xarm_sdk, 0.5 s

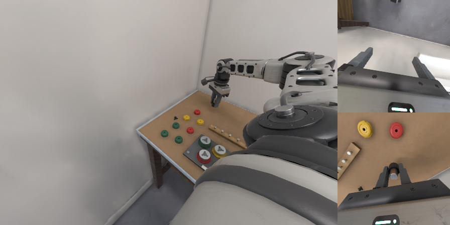R 314 -651 856, 0 0 -100, 87 -49 0, 27. L 450 187 1143, 0 0 -100, 0 100 0, 110. Base. Head -46 40. Camera 99 -61 1271, 53 -55 -64, -72 -70 0
right.set_servo_cartesian([313.9, -650.6, 856.1, 179.9, 0.2, 60.6])
right.set_gripper_position(210)
left.set_servo_cartesian([449.7, 186.8, 1143.5, -180.0, 0.0, -179.9])
left.set_gripper_position(850)
base.move(0.0, 0.0, 0.0)
head.move(-45.8, 40.1)

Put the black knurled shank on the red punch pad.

right.set_servo_cartesian([312.4, -579.9, 942.0, 180.0, 0.1, 60.6])
right.set_gripper_position(0)
left.set_servo_cartesian([449.5, 186.7, 1143.6, -180.0, 0.0, -179.9])
